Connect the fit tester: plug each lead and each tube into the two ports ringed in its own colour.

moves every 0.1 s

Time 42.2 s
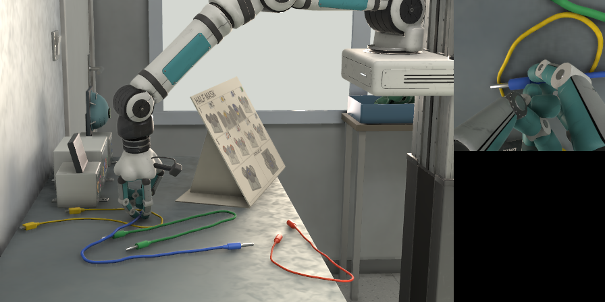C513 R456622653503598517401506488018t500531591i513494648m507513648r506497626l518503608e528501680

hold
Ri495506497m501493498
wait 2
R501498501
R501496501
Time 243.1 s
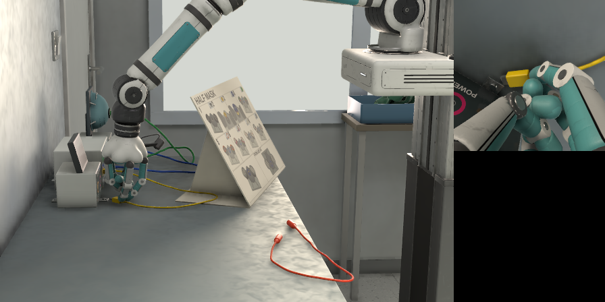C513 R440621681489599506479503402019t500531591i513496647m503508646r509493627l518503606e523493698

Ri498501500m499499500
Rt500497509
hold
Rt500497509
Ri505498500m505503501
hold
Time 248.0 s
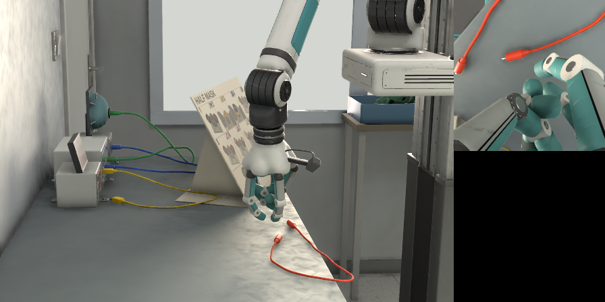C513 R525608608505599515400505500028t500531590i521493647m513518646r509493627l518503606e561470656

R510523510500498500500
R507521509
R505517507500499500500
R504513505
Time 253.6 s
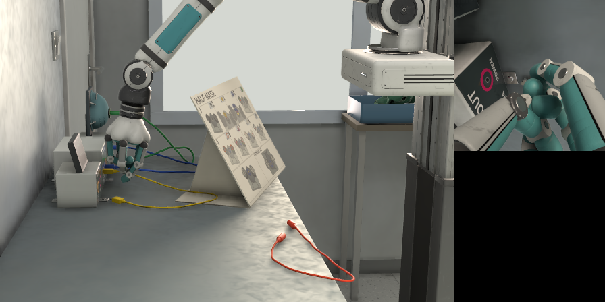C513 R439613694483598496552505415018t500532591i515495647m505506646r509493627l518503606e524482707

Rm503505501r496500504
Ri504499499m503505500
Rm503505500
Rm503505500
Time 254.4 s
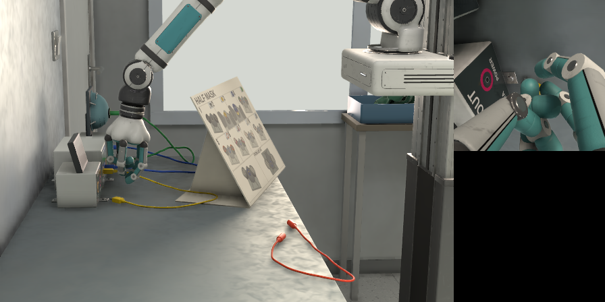C513 R439613694483598496552505415024t500532591i521493646m512517646r505494632l518504607e524482707

hold
Ri507498500m504505500r504494492
Rm504505500r505492490
Ri507497500m504506500r505492490
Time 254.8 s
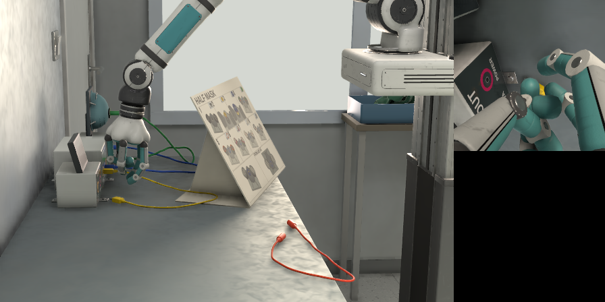C513 R439613694483598496552505415029t500532591i526492646m516521646r506492630l518504606e524482707

Rm503504500r505492490
Rr505492490
hold
Rr505492490
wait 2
R505497499
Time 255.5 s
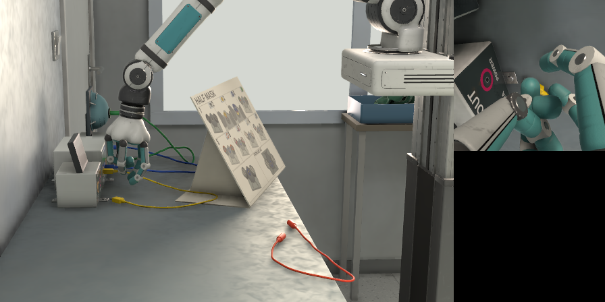C513 R439613694483598496552505415032t500532591i529490646m518524646r507492629l518504606e524482707

R510494496t500496509
R516491489500501501500
R521490482500505501500
R520490471500513501500
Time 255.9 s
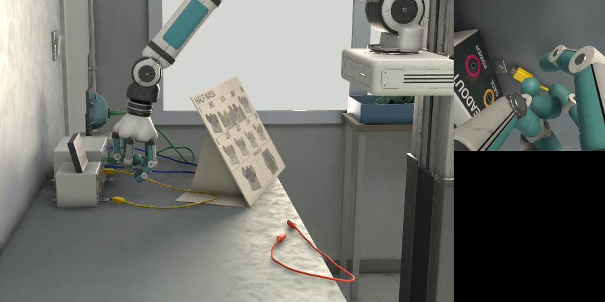C513 R445611689482598496549506413032t500531590i529490646m518524646r507492629l518504606e527476705

R516492461499520501500
R514494456499524501500t500497509
R514495456500527502500
R516494456500528502500t500497509
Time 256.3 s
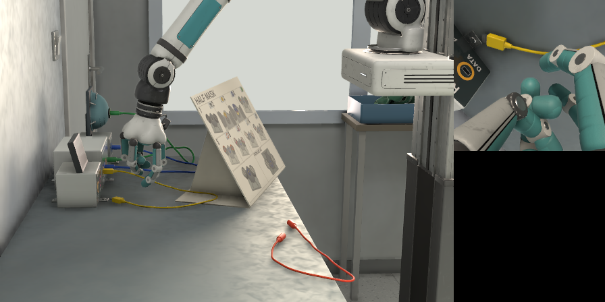C513 R450608673480598502523506403032t500531590i529490646m518524646r507492629l518504606e531473693

R520495456500528502500t500497510
R525495458500528502500
R528496459501529502500
R530496459501529502500
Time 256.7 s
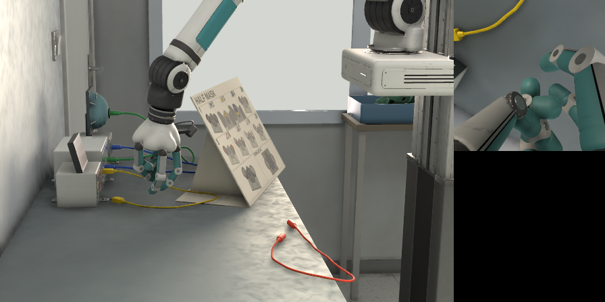C513 R459607655479597511481507402033t500532591i529490646m518524646r507492629l518504606e537473680

R533496459501529501500r505492490
R534496460501528501500
R536498463501528501500
R539500467501528501500t500496509
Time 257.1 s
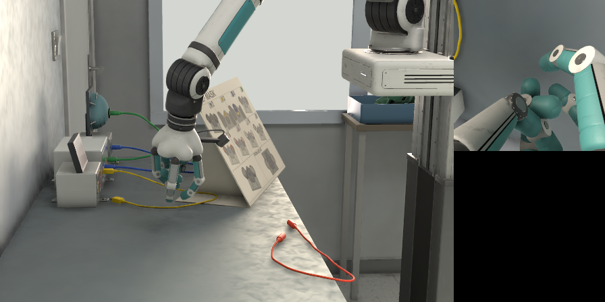C513 R475605635485596522438508422032t500531591i529490646m518524646r507492629l518504606e543476669

R542501471501528501500
R545502475501529501500
R548504480502529500500t500497510
R550505483502528500500
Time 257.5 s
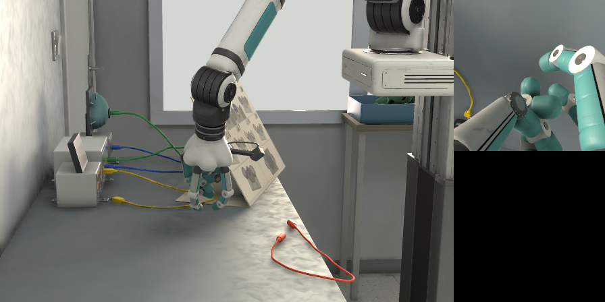C513 R494607624494595530411509455032t500531590i529490646m518524646r507492629l518504606e550478660

R551506484501528500500
R551505485501527499500
R549505486502526499500
R541505488501522499500
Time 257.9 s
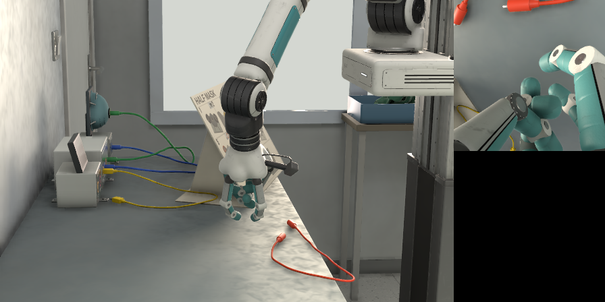C513 R516609616507594532401509493033t500531590i529490646m518524646r507492629l518504606e556478655

R533504491501518499500t500496509
R523502495500513499500
R515501497500509499500
R508499498t500497510
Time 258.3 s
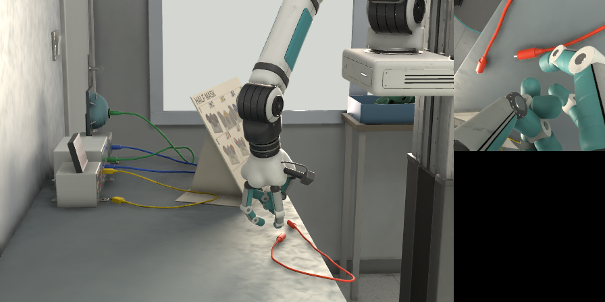C513 R527611613514594531402510514032t500531590i529490646m518524646r507492629l518504606e559479653

R503499500500501500500
hold
hold
R502501503
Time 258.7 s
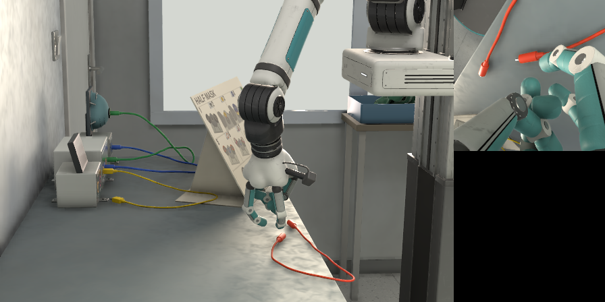C513 R528611613515594531402510515033t500531590i529490646m518524646r507492629l518504606e559479652

R504504506500498500500
R507508509500497500500t500496509
R509511512500497500500
R508511511500497500500
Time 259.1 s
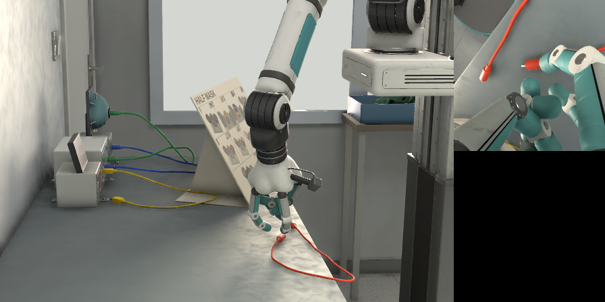C513 R530615616514594531401510512033t500531590i529490646m518524646r507492629l518504606e560479652

R506510510500497500500t500497510
R504509507
R504508506
R503507505
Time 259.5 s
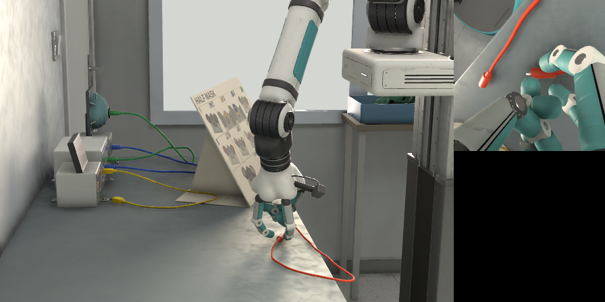C513 R532620619513594532401511509033t500531591i529490646m518524646r508492629l518504606e559480652

R502506504
R501503502
R501500501t500496509
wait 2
Rt500497510i495502501m496495501
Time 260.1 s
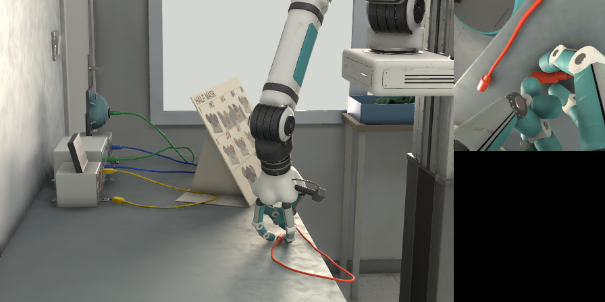C513 R532621620513594532401511509032t500531590i529490646m518524646r508492629l518504606e559481651

hold
Ri495502501r504492490
Ri495502501m496495501
Ri494502501m496495501
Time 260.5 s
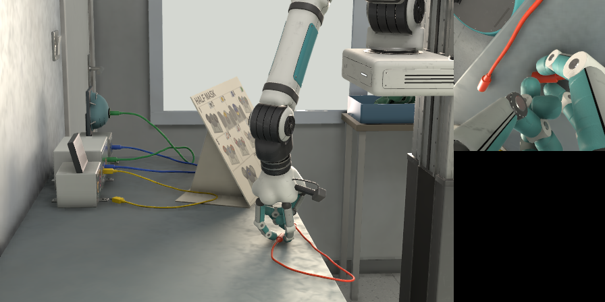C513 R532621620513594532401511509029t500531591i524492648m514519648r507492629l518504606e559481651

hold
Rt500496509i494502500m496495500
Ri495503500m497494500
Ri495503500
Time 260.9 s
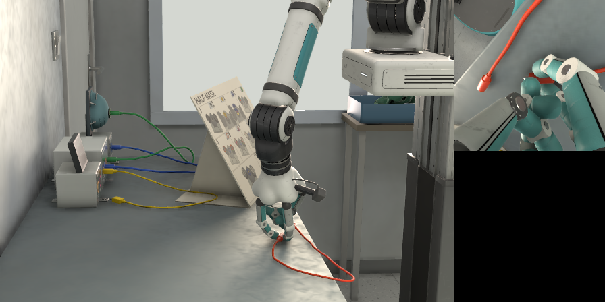C513 R532621620513594532401511509025t500531590i519493649m510516649r507492629l518504606e559481651

Rt500497510i495505500m498491498
Ri494506498
Ri495507498
Rm501494498
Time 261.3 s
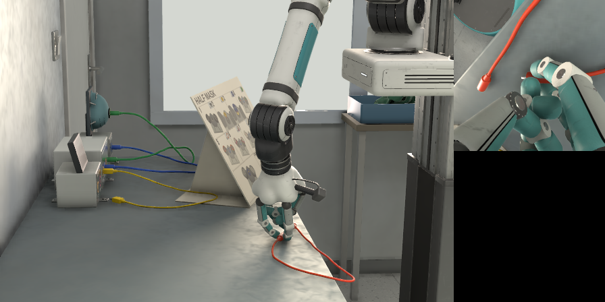C513 R532621620513594532401511509023t500532591i517493650m507514649r508492629l518504606e559481651

hold
hold
hold
R501498501
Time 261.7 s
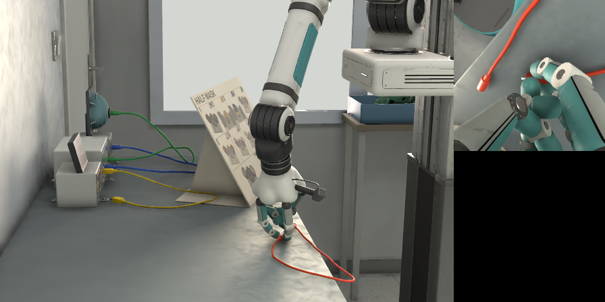C513 R532621620513594532401511509023t500532591i517493650m507514649r507492629l518504606e559481651

R501495501
R500492501500499500500
R498490501500497500500
R495489501500496500500
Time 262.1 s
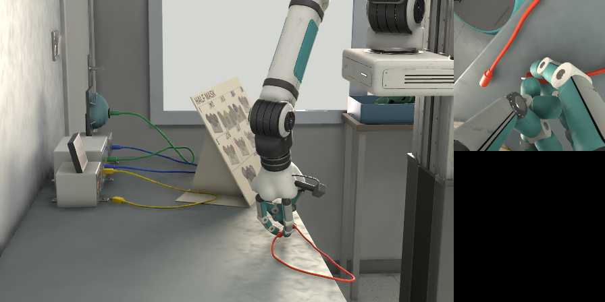C513 R532619620512594532401511507024t500532591i517493650m507514649r508492629l518504606e560479652

R495491501500496500500
R496494500500496500500
R498497500
hold
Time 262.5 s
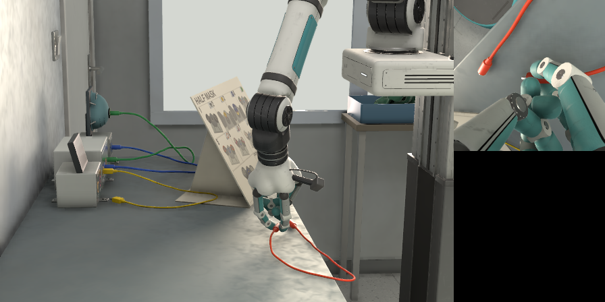C513 R530616620511594533401511502023t500531590i517493650m507514649r507492629l518504606e560478652

hold
R496498502499498501500
R489498503499496501500
R480498505500494500500
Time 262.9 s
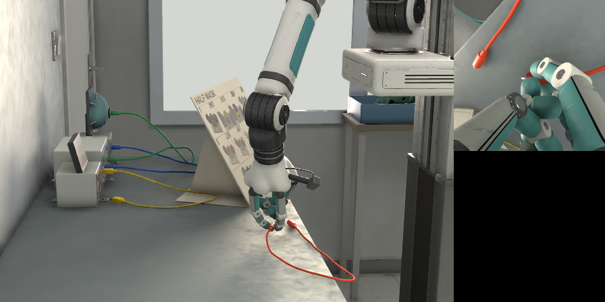C513 R526616620509594533401510498024t500532591i517493650m507514649r508492629l518504606e559478653

R472498506500492500500
R463497507499489500500
R456497508499487500500
R453497508500486501500
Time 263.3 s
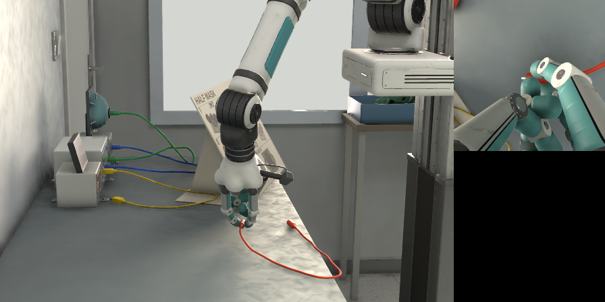C513 R509615623504594533402511481023t500531590i517493650m508514649r507492629l518504606e553481656

R452497509500486501500
R453497512499486501500
R454497516499486501500
R457498522499487501500
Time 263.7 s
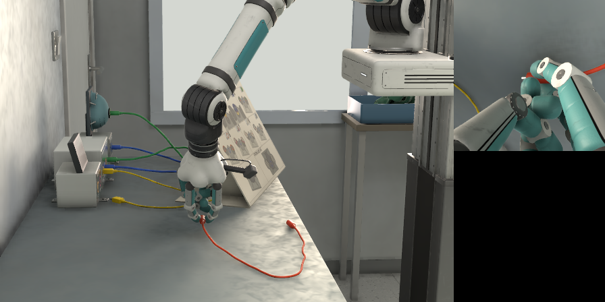C513 R488615628497595532408510462024t500532591i517493650m508514649r508492629l518504606e546486660

R459499527499489500500
R463500532498490500500
R468501537498492501500
R474501542498494501500
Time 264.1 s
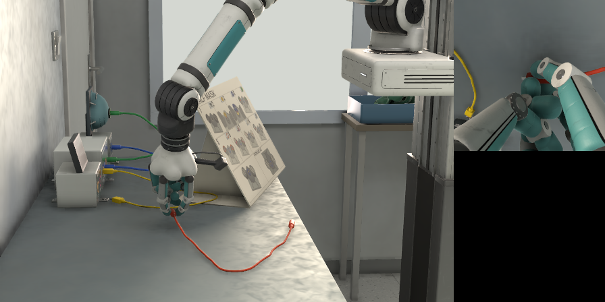C513 R472615643493595529414509450023t500531590i517493650m508514649r507492629l518504606e539487668

R480501543498495500500
R485501538
R489501532499498500500
R493501523499498500500
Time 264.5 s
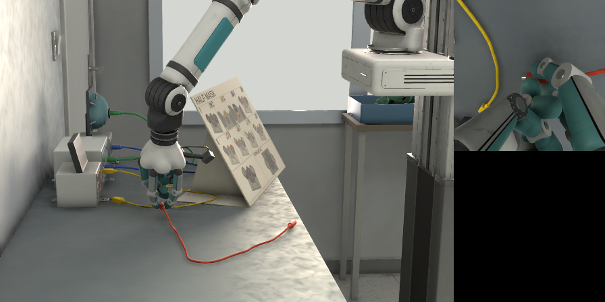C513 R466616658492596527417508445024t500532591i517493650m507514649r508492629l518504606e534484677

R496500515
R499499508
hold
hold
hold
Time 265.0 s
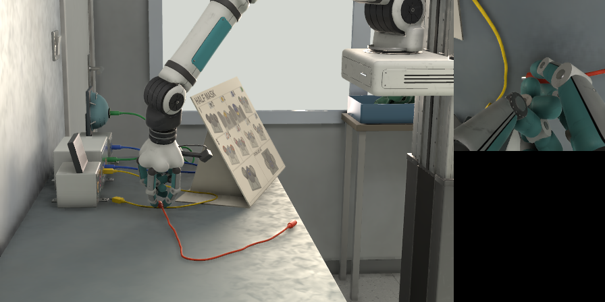C513 R465617660492596526417508445023t500532591i517493650m507514649r508492629l518504606e533483679

R499499506499500500500
R498499512498501499500
R495499520496502499500
R494499525495503499500
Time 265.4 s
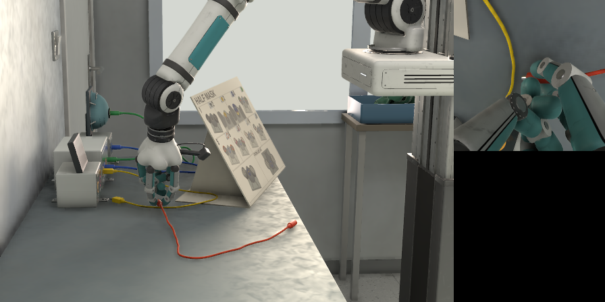C513 R463617665493597524416507446024t500532591i517493650m508514649r508492629l518504606e532482682

R494499527495502499500
R495500524495502499500
R496503518496502499500
R497506512
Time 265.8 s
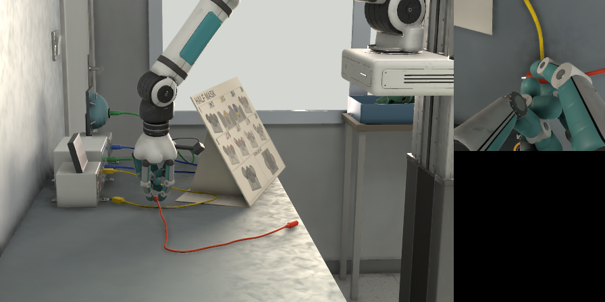C513 R461618674495598517415505448024t500532591i517493650m507514649r508492629l518504606e529481689

R499508507
R500507503
R501504501
R501500501
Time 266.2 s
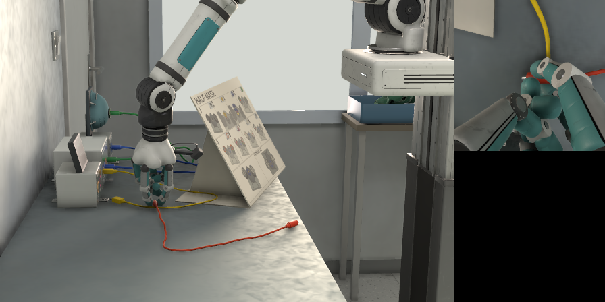C513 R460621676496598517415505448023t500532591i517493650m507514649r508492629l518504606e528484690

hold
hold
Ri506498500m504505500
hold
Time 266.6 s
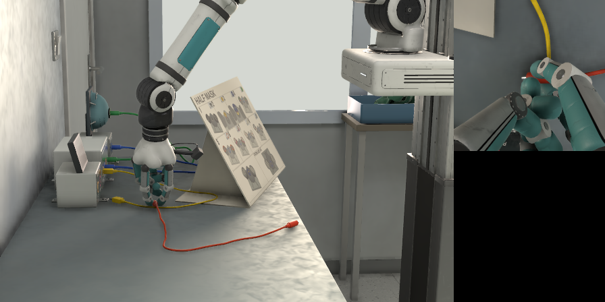C513 R460621676496598517415505448024t500532591i517493650m508515649r508492629l518504606e528483690

hold
Ri506498500m504505500
Ri506499500m504504500
Rt500496509i506499500m505504500
